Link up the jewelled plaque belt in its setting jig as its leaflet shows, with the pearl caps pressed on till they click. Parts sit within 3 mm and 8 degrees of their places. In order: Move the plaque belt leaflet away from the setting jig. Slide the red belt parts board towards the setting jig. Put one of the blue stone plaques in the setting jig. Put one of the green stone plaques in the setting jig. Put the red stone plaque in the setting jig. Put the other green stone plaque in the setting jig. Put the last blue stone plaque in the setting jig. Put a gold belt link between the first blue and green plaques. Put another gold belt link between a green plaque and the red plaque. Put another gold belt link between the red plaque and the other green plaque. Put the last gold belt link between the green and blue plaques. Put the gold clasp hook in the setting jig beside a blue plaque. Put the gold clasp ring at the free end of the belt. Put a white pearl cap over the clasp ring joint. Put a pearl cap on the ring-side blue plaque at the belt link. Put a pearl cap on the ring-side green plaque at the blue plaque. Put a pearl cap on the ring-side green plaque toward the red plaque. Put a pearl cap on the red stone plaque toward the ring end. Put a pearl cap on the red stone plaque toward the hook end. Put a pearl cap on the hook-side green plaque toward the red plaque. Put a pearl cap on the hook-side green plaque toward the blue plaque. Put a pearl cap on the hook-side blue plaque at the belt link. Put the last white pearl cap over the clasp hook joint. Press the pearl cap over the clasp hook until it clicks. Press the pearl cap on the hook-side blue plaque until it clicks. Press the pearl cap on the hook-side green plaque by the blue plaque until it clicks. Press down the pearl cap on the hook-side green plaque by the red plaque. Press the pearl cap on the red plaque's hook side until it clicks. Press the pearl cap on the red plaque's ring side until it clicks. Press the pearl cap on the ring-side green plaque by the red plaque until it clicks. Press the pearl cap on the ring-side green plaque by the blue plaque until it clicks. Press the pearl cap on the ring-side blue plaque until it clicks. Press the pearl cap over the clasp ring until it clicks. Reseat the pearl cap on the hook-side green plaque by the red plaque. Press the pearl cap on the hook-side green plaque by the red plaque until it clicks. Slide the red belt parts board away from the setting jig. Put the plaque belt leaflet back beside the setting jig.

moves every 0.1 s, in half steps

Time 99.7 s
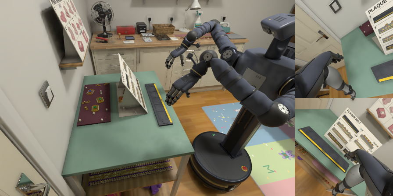C538 R555626503500600500407500463096t515488623i521606624m504606625r487607622l472604602e631573572 L540616396500600500593500537096t515512623i521394624m504394625r487393622l472396602e616597351

hold
R500496500 L500496500
R500486500e500486500 L500486500e500486500
R500472500e500472500 L500472500e500472500
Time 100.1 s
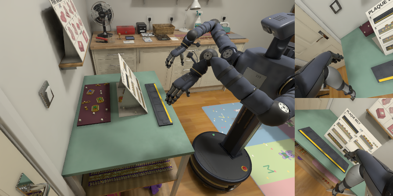C538 R554625503500600500407500463096t515488623i521606624m504606625r487607622l472604602e631572572 L540614396500600500593500537096t515512623i521394624m504394625r487393622l472396602e616596351

R502460500e500460500 L502460500e500462500
R502452500e500456500 L502452500e500454500
R500444500e500454500 L500446500e500450502
R500450500e500456500 L500450500e500452502
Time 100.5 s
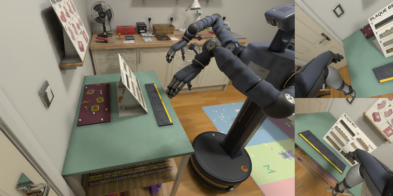C538 R555613503500600500407500463096t515488623i521606624m504606625r487607622l472604602e631563572 L540603396500600500593500537096t515512623i521394624m504394625r487393622l472396602e616586351

R500458500e500458500 L500456500e500458500
R500460500e500458500 L500458500e500458500
R500458500e500456500 L500458500e500458500
R500454500e500456500 L502456500e500456500
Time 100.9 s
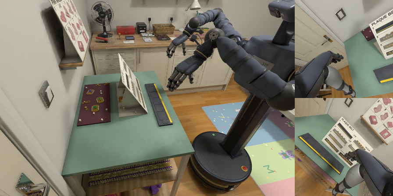C538 R554604503500600500407500463096t515488623i521606624m504606625r487607622l472604602e631554572 L540594396500600500593500537096t515512623i521394624m504394625r487393622l472396602e616577351

R500454500e500456500 L502456500e500456500
R500456500e500456500 L500456498e500456500
R502456500e500456500 L500456500e500456500
R502456498e500456500 L500456500e500456500
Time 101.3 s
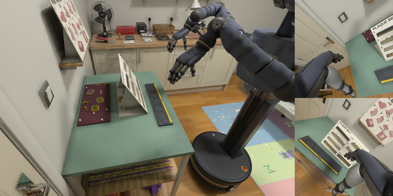C538 R555596503500600500407500463096t515488623i521606624m504606625r487607622l472604602e631544572 L540586396500600500593500537096t515512623i521394624m504394625r487393622l472396602e616568351

R500460498e500458500 L502460500e500460498
R500472500e498460500 L500470500e502466498
R500484500e500474500 L500484500e500480496
R500496500
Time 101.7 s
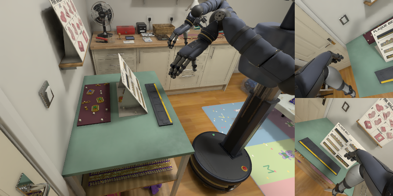C538 R555590503500600500407500463096t515488623i521606624m504606625r487607622l472604602e631536572 L540579396500600500593500537096t515512623i521394624m504394625r487393622l472396602e616561351

L500502498
hold
hold
hold
B504500500
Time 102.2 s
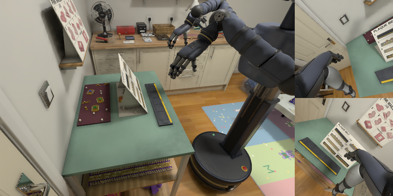C538 R555590503500600500407500463096t515488623i521606624m504606625r487607622l472604602e631536572 L540579395500600500593500537096t515512623i521394624m504394625r487393622l472396602e616561351

B513500500
B527500500
B540500499
B550500499
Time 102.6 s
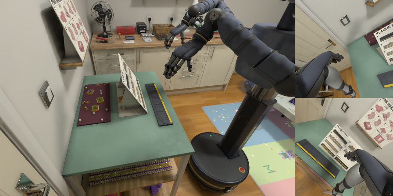C538 R546589500499600500407499463096t515488623i521606624m504606625r487607622l472604602e622536568 L532578392499600500593501537096t515512623i521394624m504394625r487393622l472396602e607561347

B557500499
B562500500
B565500499
B563500499
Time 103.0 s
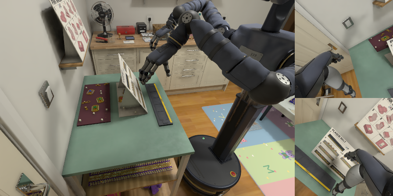C538 R521590490500600500407500463096t515488623i521606624m504606625r487607622l472604602e598536559 L507579382500600500593500537096t515512623i521394624m504394625r487393622l472396602e583561338

B558500499
B551500500
B541500500
B528500500
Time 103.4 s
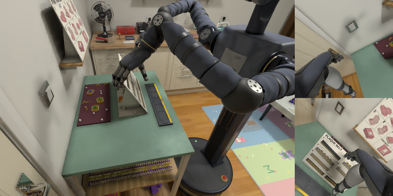C538 R500590482501600500407501463096t515488623i521606624m504606625r487607622l472604602e578536551 L485580374501600500593499537096t515512623i521394624m504394625r487393622l472396602e562561330

B514500500
hold
hold
hold
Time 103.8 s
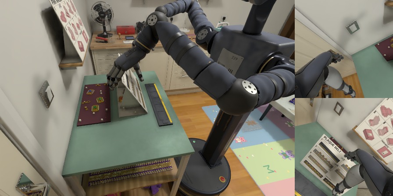C538 R497590480500600500407500463096t515488623i521606624m504606625r487607622l472604602e574536549 L483579373500600500593500537096t515512623i521394624m504394625r487393622l472396602e559561328

hold
hold
R498500498
hold
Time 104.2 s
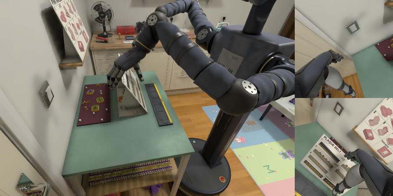C538 R497590480500600500407500463096t515488623i521606624m504606625r487607622l472604602e574536549 L483579373500600500593500537096t515512623i521394624m504394625r487393622l472396602e559561328

hold
hold
hold
E499503
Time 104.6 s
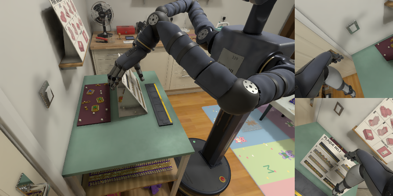C538 R498589481500600500407500463096t515488623i521606624m504606625r487607622l472604602e575536549 L483579373500600500593500537096t515512623i521394624m504394625r487393622l472396602e559561328

E492517
E482537
E477549
E480542
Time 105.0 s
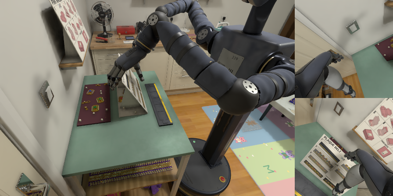C538 R498589481500600500407500463096t515488623i521606624m504606625r487607622l472604602e575536549 L483579373500600500593500537096t515512623i521394624m504394625r487393622l472396602e559561328

hold
hold
hold
hold
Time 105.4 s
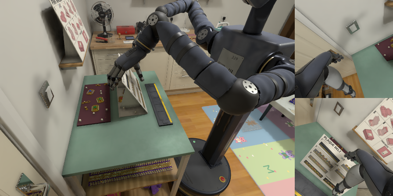C538 R498589481500600500407500463096t515488623i521606624m504606625r487607622l472604602e575536549 L483579373500600500593500537096t515512623i521394624m504394625r487393622l472396602e559561328

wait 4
Ri501500500r500487501l500497502
Ri502500500m501500500r500460494l502476507
Rm502500500r502439468l506444494
Ri502500500m502500500r503449451l507439465
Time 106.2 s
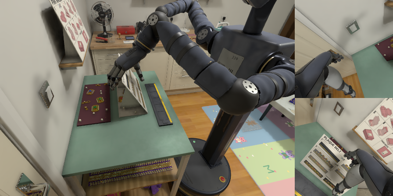C538 R498589481500600500407500463096t515488623i523605624m505606625r487565614l474577609e575536549 L483579373500600500593500537096t515512623i521394624m504394625r487393622l472396602e559561328

Rr502475453l504462454
Rr501495474l501490464
Rl500500488
Rl501500498
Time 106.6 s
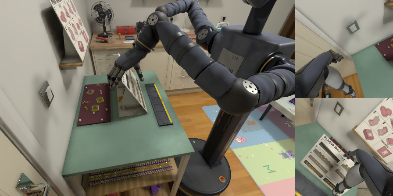C538 R498589481500600500407500463096t515488623i524605624m506606625r490540568l478538563e575536549 L483579373500600500593500537096t515512623i521394624m504394625r487393622l472396602e559561328

R498500500r500500499l501500498
R495498505l500501497
R487498513498502500500l500501497e497516507
R478498521496504499500e494528510
